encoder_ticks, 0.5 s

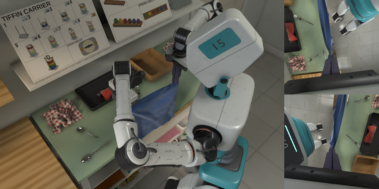R joints 141 31 -95 116 -42 92 17, 276 -92 1092, 2 -1 -100, 92 -40 2, 2. L joints 129 43 -97 100 -59 104 -54, 403 199 1094, 3 -1 -100, -92 40 -3, 2. Torso joints 291. Base. Camera 51 764 1942, 29 -61 -74, -90 -43 0
3656,2405,968,3370,1566,3091,2240,2,3519,2541,950,3189,1377,3229,1431,2,291,0,0,2048

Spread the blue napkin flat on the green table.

3635,2409,932,3419,1538,3033,2248,0,3484,2557,932,3232,1352,3191,1441,3,290,0,0,2048
